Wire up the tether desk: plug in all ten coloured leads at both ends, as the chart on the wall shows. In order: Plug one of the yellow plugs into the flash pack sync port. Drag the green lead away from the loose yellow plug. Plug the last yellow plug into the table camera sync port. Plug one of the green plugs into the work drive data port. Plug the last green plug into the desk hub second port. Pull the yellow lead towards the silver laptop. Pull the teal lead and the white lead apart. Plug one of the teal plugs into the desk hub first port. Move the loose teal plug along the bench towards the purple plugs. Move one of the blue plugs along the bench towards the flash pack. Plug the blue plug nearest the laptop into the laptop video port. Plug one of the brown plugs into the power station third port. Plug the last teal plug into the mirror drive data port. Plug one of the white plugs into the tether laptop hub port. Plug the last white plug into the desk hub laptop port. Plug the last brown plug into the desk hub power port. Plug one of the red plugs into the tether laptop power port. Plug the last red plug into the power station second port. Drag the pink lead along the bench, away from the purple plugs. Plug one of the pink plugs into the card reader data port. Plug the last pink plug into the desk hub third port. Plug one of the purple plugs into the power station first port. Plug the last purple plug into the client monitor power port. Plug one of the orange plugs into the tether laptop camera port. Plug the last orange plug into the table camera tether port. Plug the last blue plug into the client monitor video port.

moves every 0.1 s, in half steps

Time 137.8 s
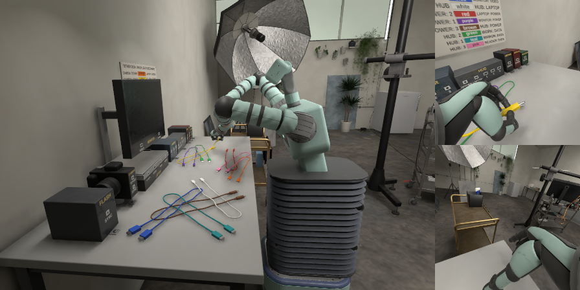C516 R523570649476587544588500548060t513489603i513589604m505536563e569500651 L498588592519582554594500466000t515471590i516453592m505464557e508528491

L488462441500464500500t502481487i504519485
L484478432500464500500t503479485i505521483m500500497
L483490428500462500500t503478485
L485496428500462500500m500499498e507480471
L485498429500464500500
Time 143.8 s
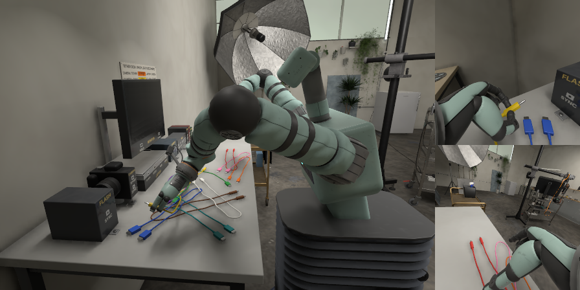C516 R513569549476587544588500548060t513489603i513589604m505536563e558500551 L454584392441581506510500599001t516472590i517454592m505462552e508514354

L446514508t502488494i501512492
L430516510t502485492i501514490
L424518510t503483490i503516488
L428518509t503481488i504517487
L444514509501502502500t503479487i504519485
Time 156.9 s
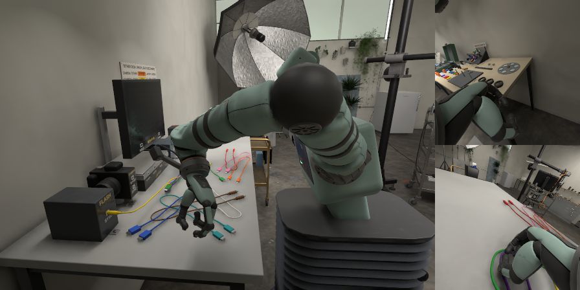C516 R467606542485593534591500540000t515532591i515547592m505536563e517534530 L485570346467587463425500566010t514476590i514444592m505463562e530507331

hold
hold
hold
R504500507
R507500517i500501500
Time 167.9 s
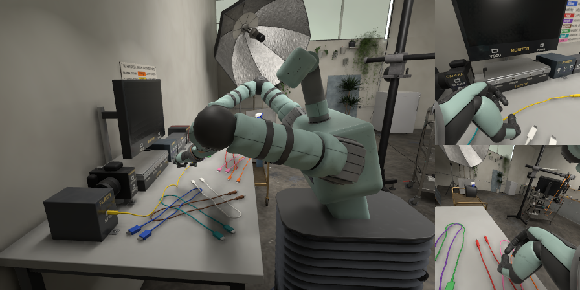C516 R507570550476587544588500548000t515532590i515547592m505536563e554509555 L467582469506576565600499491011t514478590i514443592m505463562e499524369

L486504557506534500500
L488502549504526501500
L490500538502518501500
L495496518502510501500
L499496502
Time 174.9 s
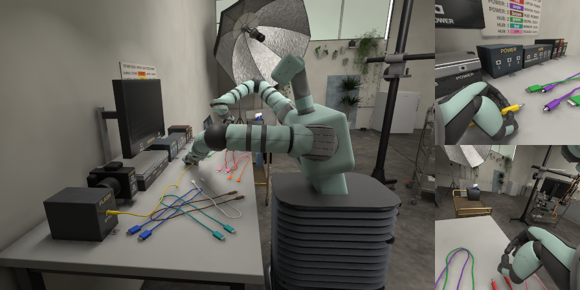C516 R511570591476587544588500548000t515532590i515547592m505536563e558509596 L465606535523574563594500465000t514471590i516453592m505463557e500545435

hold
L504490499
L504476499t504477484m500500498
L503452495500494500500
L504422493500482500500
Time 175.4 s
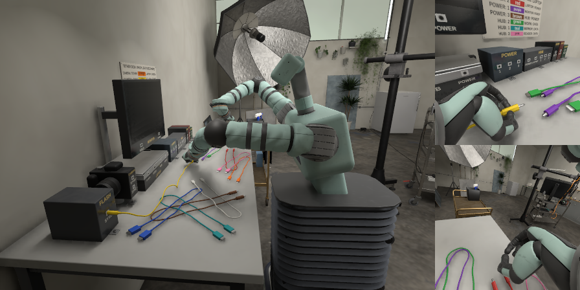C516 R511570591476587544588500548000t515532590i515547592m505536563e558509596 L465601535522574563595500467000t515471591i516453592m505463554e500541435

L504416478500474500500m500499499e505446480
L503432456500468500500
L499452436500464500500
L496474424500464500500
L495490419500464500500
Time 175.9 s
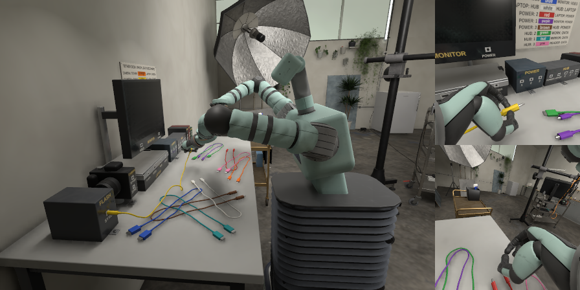C516 R511570591476587544588500548000t515532590i515547592m505536563e558509596 L464585522501574567600500498001t515471591i516454592m505462553e501529423

L496498416500464500500
L497500418500464500500
L495498419500464500500
L495498419500464500500
L496500416500464500500
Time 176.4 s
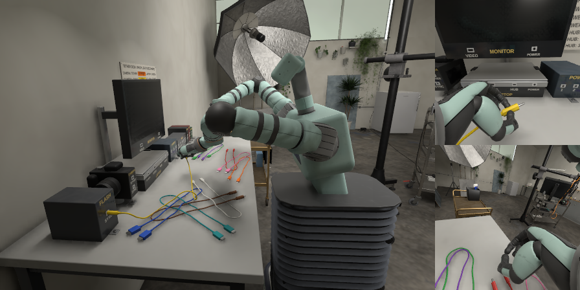C516 R511570591476587544588500548000t515532590i515547592m505536563e558509597 L461585500478573565595500532000t515471591i516454592m505462553e503526411

L494500417498464499500e510482477
L494500417498464499500
L495500419500464500500
L495500419500464500500
L495500419498462501500
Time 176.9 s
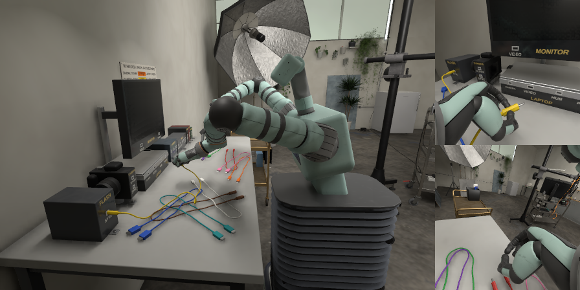C516 R511570591476587544588500548000t515532590i515547592m505536563e558509597 L458585477458573554579500562000t515471591i516454592m505462553e506522403

L495500419498462501500
L493500419500464500500
L493500419499464498500
L493500419498462499500
L493500419498462501500
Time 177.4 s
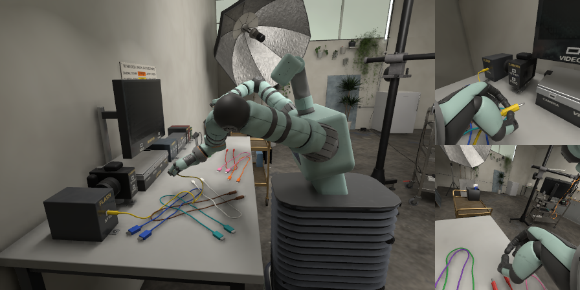C516 R511570591476587544588500548000t515532590i515547592m505536563e558509597 L455586454442573536553500585001t515471591i516454592m505462553e509520396

L486500423500464500500
L474504426500464500500
L458510443498464501500e489506520
L437516467498464501500e475508552
L434516487500470500500
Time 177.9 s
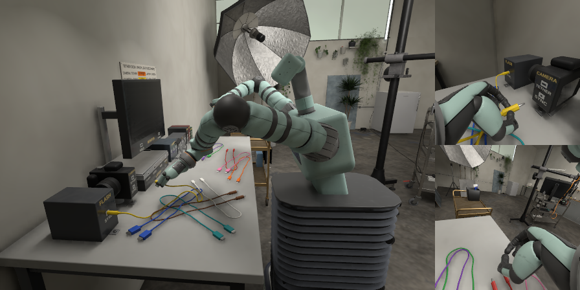C516 R511569590476587544588500548000t515532590i515547592m505536563e558509597 L444588437433573514521500598001t515471591i516454592m505462553e508520398

L446512500500480500500
L462506504
L480502503501498502500
L492500500
hold
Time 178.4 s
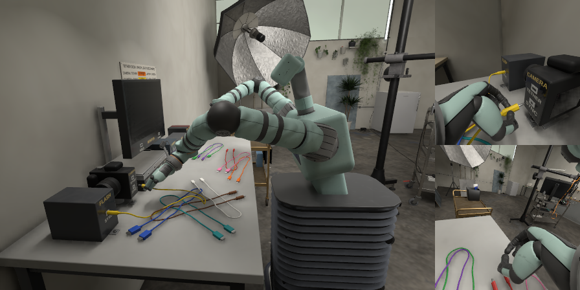C516 R511570591476587544588500548000t515532590i515547592m505536563e558509597 L435591437432573508511500599001t515471591i516454592m505462553e505525405

L500498500
hold
hold
hold
hold
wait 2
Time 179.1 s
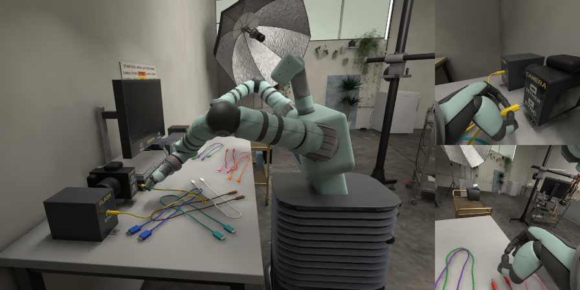C516 R511570591476587544588500548000t515532590i515547592m505536563e558509597 L434591438432573508512500599001t515471591i516454592m505462553e504525405

L498496499498498494500
L496496499498496486500
L494496500497496482500
L492496500499496482500
L494496500500496484500
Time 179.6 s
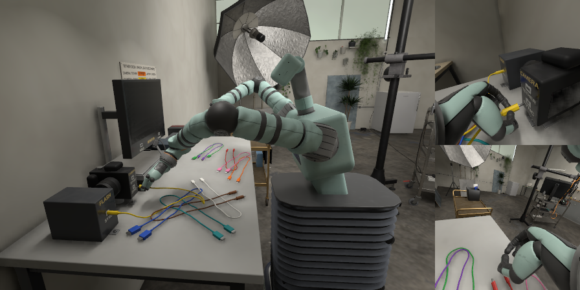C516 R511570591476587544588500548000t515532590i515547592m505536563e558509597 L432591438443582505508500600001t515471591i516454592m505462553e504525408

L496496499498496486500
L496496499
L496496499
L494496500500500500500
L494496500500498500500
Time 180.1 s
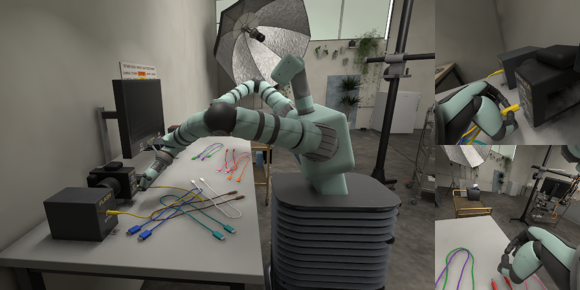C516 R511570591476587544588500548000t515532590i515547592m505536563e558509597 L431591438447585503506500600001t515471591i516454592m505462553e503526411

L494496500500496500500
L492496500500494500500
hold
hold
hold
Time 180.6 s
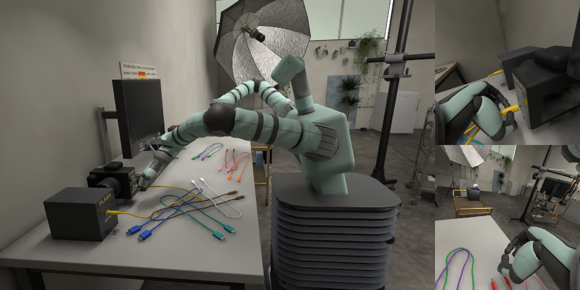C516 R511570591476587544588500548000t515532590i515547592m505536563e558509597 L429591438447585501503500600001t514471591i516454592m505462553e502527413

hold
hold
L498496499501496502500
L496496499501494502500
L494496500500494500500
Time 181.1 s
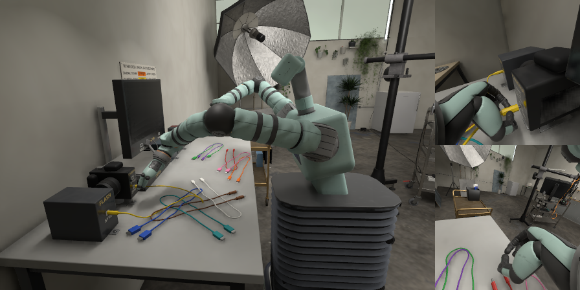C516 R511569591476587544588500548000t515532590i515547592m505536563e558509597 L429591438446584500501500600000t513471591i516454592m505462553e502527414

L492498500500494500500
L490498501
L490498501500498500500
L487498499
L485498500
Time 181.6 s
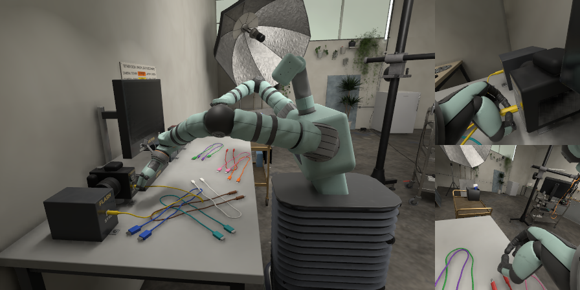C516 R511569590476587544588500548000t515532590i515547592m505536563e558509596 L427591438447585498497500600000t511471590i516454592m505462553e502528416

L485498500
L488496501
L490496501
hold
hold
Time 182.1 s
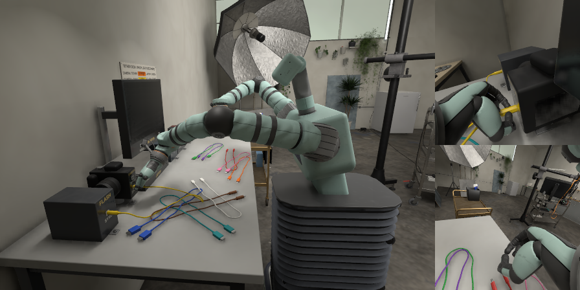C516 R511569590476587544588500548000t515532590i515547592m505536563e558509596 L427591438447585498497500600000t511470590i515453592m505462553e501529417

R493500481500492500500t500497500i500503499 L494496500t505482489i504518487
R486502462502484501500t499491500i499508499 L498496499t502494497i501507496
R483504451502476501500t499488501i499511500 L500496500t500501500i500500501
R481506443502468501500 L502496499t500501500i500499500
R480504441501464502500t500495500 L504496499t500502500i500499500
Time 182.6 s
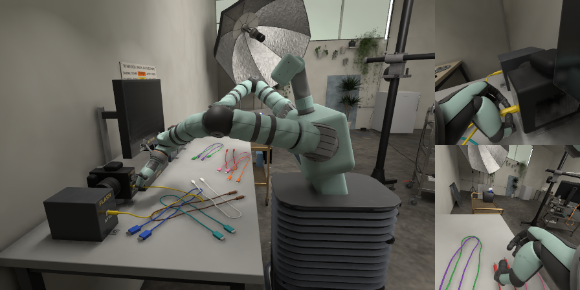C516 R506571579466585539575500566014t514521591i514558592m505536563e552508592 L427591438446584499498500600003t510472590i515452593m505462553e501528417

R482504441501464502500 L508494498t501502500i500498499
R482504441501464504500 L516486498t501506500i499494499m500500501
R482504441501464504500 L528474497t502506500i499492499m500501505
R482504443501464504500 L549454489500496500500t502503500i499495499m500500505
R481504443501464504500 L567444478500492500500t503500500i500498500m500500505
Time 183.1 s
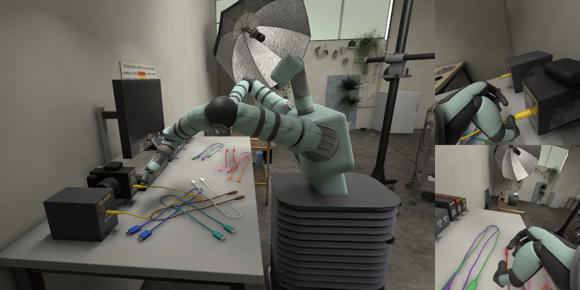C516 R499573562452584526548500588015t514520591i514559592m505536563e544507586 L435584437446584498496500600011t513478590i514444591m505463557e504522412

R480504441501464504500 L575452463499482498500m500500505
R480504441501464504500 L577466448501472496500t501499500
R478504442499464502500 L575476438501466496500
R479504444499464502500 L574482435499464498500
R479504444499464504500 L574484435499466498500m500500501
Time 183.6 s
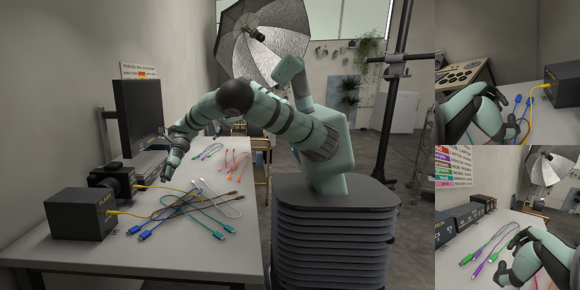C516 R492575545444582509515500599015t514520591i514559592m505536563e537507578 L455576421449585484470499595010t514477590i515444592m505463562e512511400

R479504444499464504500 L573484433499466496500
R481506443499464504500 L575484432499464496500
R479506446499464504500 L574484435501464496500
R479504444499462504500 L572484435501466498500
R479504444499462504500 L573484433499466498500
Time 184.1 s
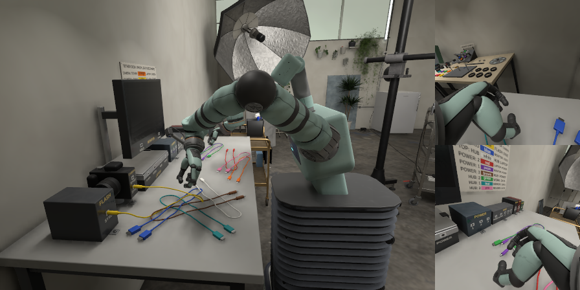C516 R486578528441580488480500598015t514520591i514559592m505536563e532509573 L475573402458586471442499581010t514477590i515444592m505463562e522507386

R479504446499464504500 L573484433499466496500
R477504446497464505500e484522496 L570484438499466496500
R477504444497464503500e484528500 L557486449499474498500
R475504447497464503500 L540490464499484498500
R475504447497464505500 L521494484499492498500
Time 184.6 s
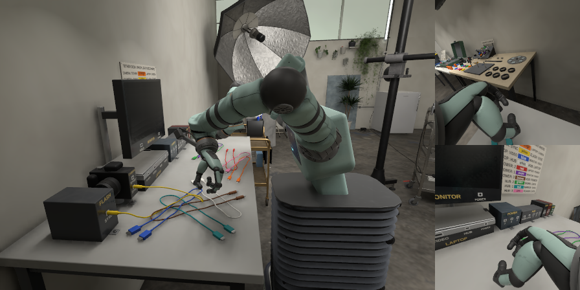C516 R479580512447578468448500586015t514520591i514559592m505536563e527514570 L490570388466587463425500567010t514477590i515444592m505463562e534506374

R477506446497464505500 L507496496
R475506447497464503500
R475504447497464503500 L502496501
R477502446497462503500
R475504447497462503500
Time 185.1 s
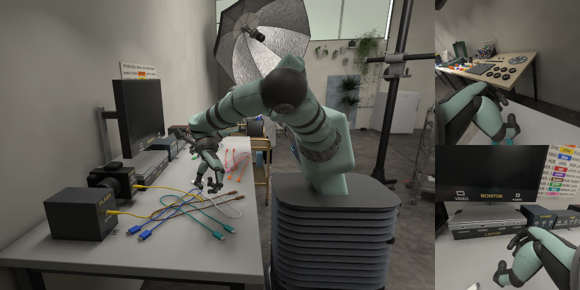C516 R472582495460576450422500563015t514520591i514559592m505536563e523520569 L490570387467587462425500566010t514477590i515444592m505463562e535506374

R475504447495464503500
R475504447495466503500
R477504454497472503500
R484502465498482501500
R491498484498490501500
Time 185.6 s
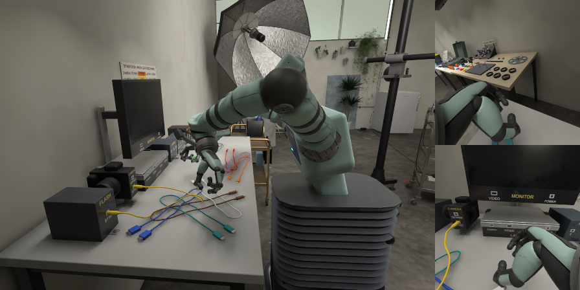C516 R466584482473575439409500541015t514520591i514559592m505536563e520527566 L490570387467587462425500566010t514477590i515444592m505463562e535506374

hold
hold
hold
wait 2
L502496501
R503498503 L503494503
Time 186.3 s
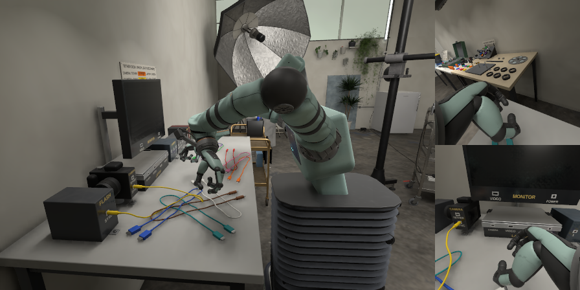C516 R466584482473574439409500540015t514520591i514559592m505536563e520528566 L490570388467587462425500566010t514477590i515444592m505463562e534506374

hold
R503496503
hold
hold
B500497500
B498490500
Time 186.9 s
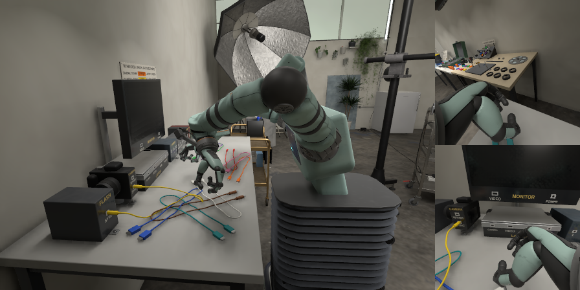C516 R466584482473574439409500541015t514520591i514559592m505536563e520528567 L490570388467587463425500566010t514477590i515444592m505463562e535506374

B497481500
R505496509 B496471500
B494461500
B492453500
B491447500
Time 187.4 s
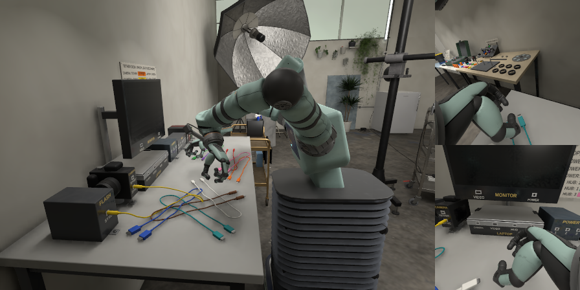C516 R471584500473574439409500541015t514520591i514559592m505536563e525528585 L495570406467587462425500566010t514477590i515444592m505463562e539505392

B491442500
B491438500
B490435500
B490434500
B490437500
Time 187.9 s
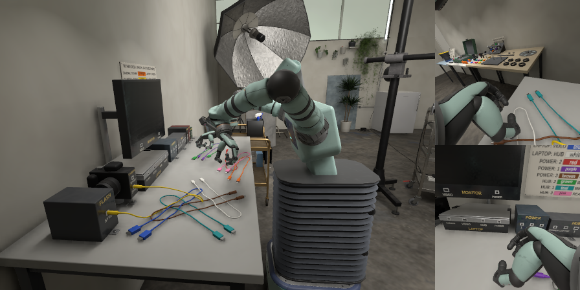C516 R480584534473574439409500540015t514520591i514559592m505536563e534528619 L504570440467587462425500566010t514477590i515444592m505463562e548505426

B490440500
B491444499
B493450500
B494457500
B494466500
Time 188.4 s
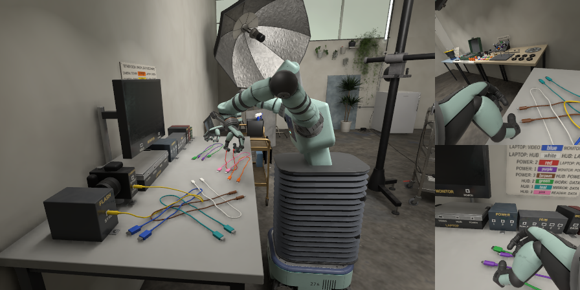C516 R488584564473574439409500541015t514520591i514559592m505536563e542528648 L512569469467586462425500566010t514477590i515444592m505463562e556506455

B496476500
B498485500
hold
hold
hold
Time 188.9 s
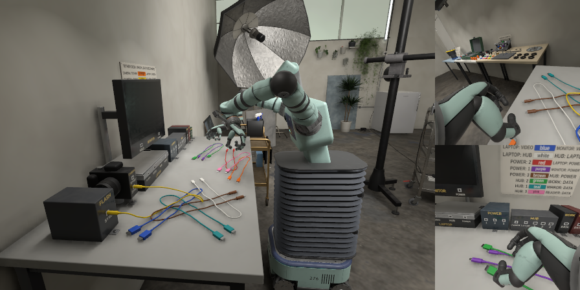C516 R490584570473574439409500540015t514520591i514559592m505536563e544528655 L513570476467587462425500566010t514477590i515444592m505463562e558506462

hold
hold
hold
hold
hold
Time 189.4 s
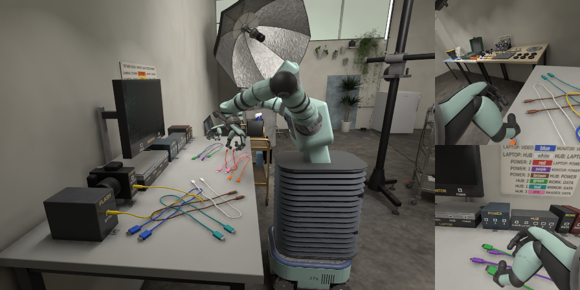C516 R490584570473574439409500541015t514520591i514559592m505536563e544528655 L514570476467587462425500566010t514477590i515444592m505463562e558506462

R487496497
R467496492
R447500487
R434506487
R436522486
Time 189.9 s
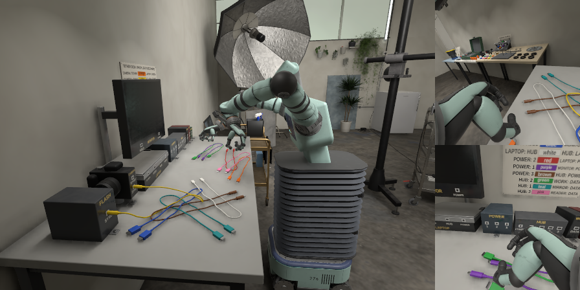C516 R478585567473575439409501540015t514520591i514559592m505536563e541531650 L513570476467587462425500566010t514477590i515444592m505463562e558506462

R445536488
R463534493
R479528497
R491518498
R496506501
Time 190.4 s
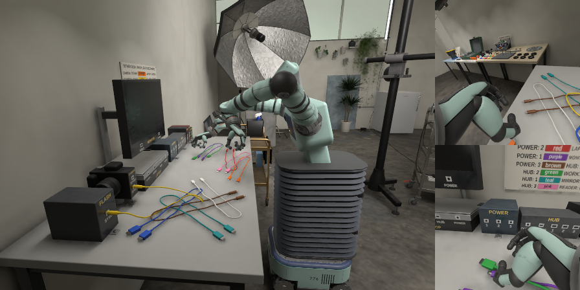C516 R468593565473574439409501540015t514520591i514559592m505536563e538539644 L513570476467587462425500566010t514477590i515444592m505463562e558506462

R500502500
hold
R502498501
hold
hold
R498506492
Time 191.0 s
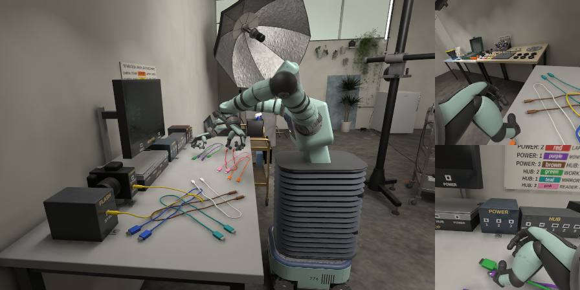C516 R468594565473574439409500541015t514520591i514559592m505536563e538540644 L513570476467587462425500566010t514477590i515444592m505463562e558506462

R493518483501498502500
R491526475
R490530470500498500500
R491526473
R494520479
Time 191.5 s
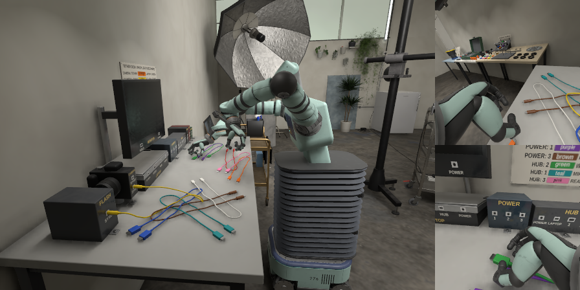C516 R465602557474575439408500539015t514520591i514559592m505536563e536546636 L513570476467587462425500566010t514477590i515444592m505463562e558506462

R499518490
R502518499
R502512501
R502504501
R502500501
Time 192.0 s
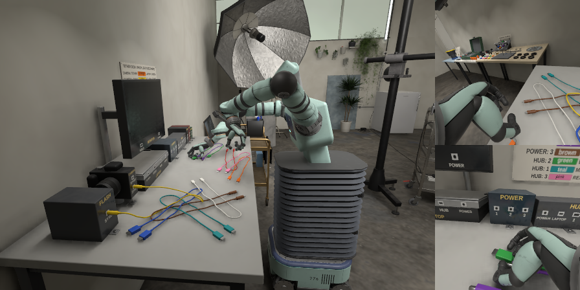C516 R464606556474574439408500539015t514520591i514559592m505536563e535550633 L514570476467587462425500566010t514477590i515444592m505463562e558505462

hold
R502500501m500501500
Rt499500500i499500500
Rt500503500i500497500
Rt500505500i500495500
hold
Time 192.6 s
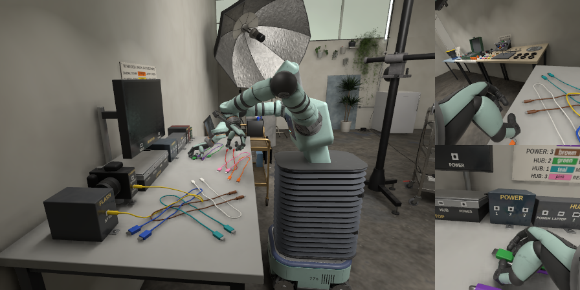C516 R464606556474575439408500539011t515523591i514555591m505537562e535550633 L514570476467587462425500566010t514477590i515444592m505463562e558506462

Ri501495500
Ri501495500
Rt499502500i500495500
Rt499498500i500499500
Rt500509496i501491495m500500499
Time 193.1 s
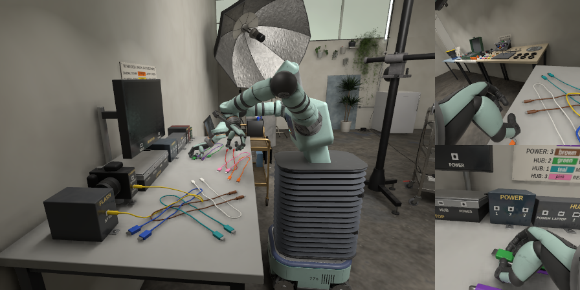C516 R464606556474575439408500539007t515524591i515551592m505537562e535550633 L513570476467587462425500566010t514477590i515444592m505463562e558506462

Rt502518490i504483489m500500497
Rt503524486i505479484
Rm500500497
Rm500500497
Rt502524484i505478484
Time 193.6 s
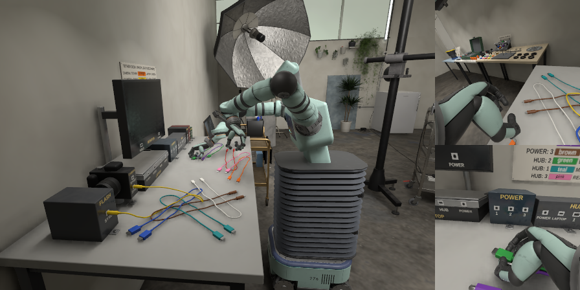C516 R464606556474575439408500539005t517526591i515551591m505537558e535550633 L513570476467587462425500566010t514477590i515444592m505463562e558506462

Rm500500497
hold
R502496501
R502486501m500500498
R502466501500502500500t501522486i505478485m500500498
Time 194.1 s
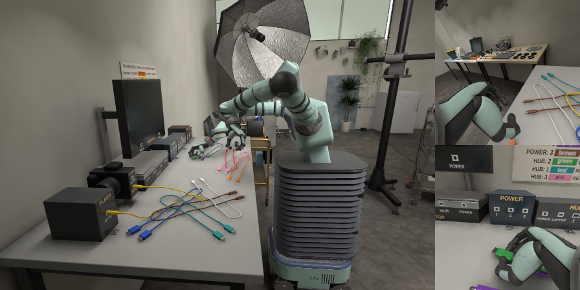C516 R464605556474575439408500539005t517526591i515551592m505537554e535549634 L513570476467587462425500566010t514477590i515444592m505463562e558506462

R503432505500510500500t500518489i504482488m500500498
R508408514500520500500t499514492i503485491m500500498
R511418542500530500500m500501498
R513442573500534500500t500516491i504484490m500501499
R515468593500536500500t501518489i504482488
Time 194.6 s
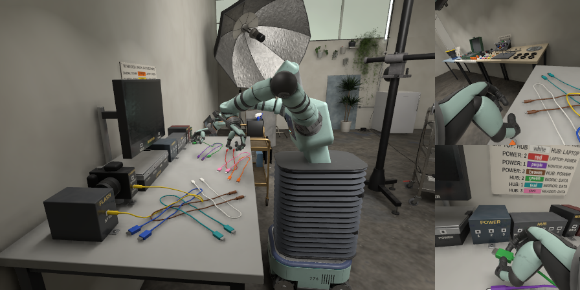C516 R466586568459574447420500560006t516526591i515551592m505538552e537534638 L514570475467587462425500566010t514477590i515444592m505463562e558505462

R515488602499538498500t502520487i505480486
R515498604499538498500t502523485i505478483m500500501
R515500604501538498500t502524484
R515498604501538498500
R515500604499538498500e517480533
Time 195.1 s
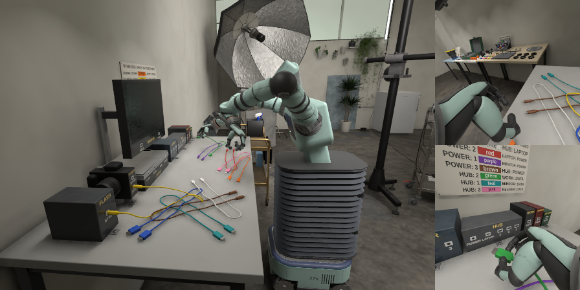C516 R470586597444574463446501584006t516526591i515551592m505538553e542528651 L513570476467587462425500566010t514477590i515444592m505463562e558506462

R515502604500538500500e519470526
R515500604502538499500e519474526
R515500604501538498500e516490527
R514502604499538498500e516494529
R505502602499538498500e514502527
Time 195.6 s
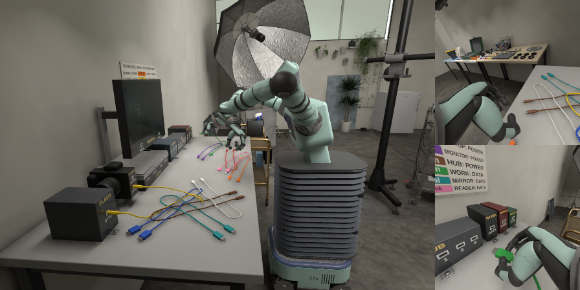C516 R473587626435575484479502598006t516526591i515551592m505538553e548522660 L513570476467587462425500566010t514477590i515444592m505463562e558506462

R491506598499538498500
R460518575500536500500
R432526547502534499500
R434522524502524499500
R452514507500512500500
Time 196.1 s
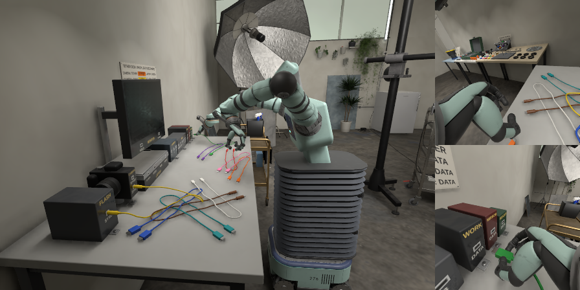C516 R459593642435576503508502600006t516526591i515551592m505538553e543530656 L513570476467587462425500566010t514477590i515444592m505463562e558506462

R474506503
R488500503501502502500
R496498501t502522486i505479484
R498498501t501518489i504482488m500500499
Rt500514492i503485491m500500498
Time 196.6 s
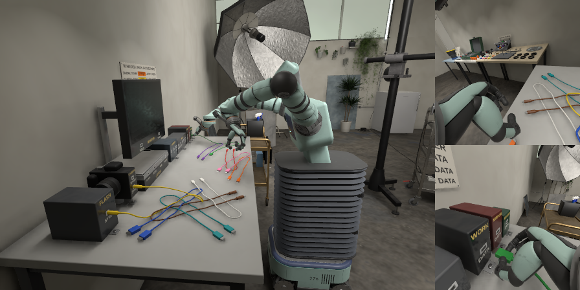C516 R456593642435575504509502600006t517526591i515550592m505538552e541533652 L513570476467587462425500566010t514477590i515444592m505463562e558506462

R502498499t499511494i502488493m500500499
hold
Rm500500501
hold
hold
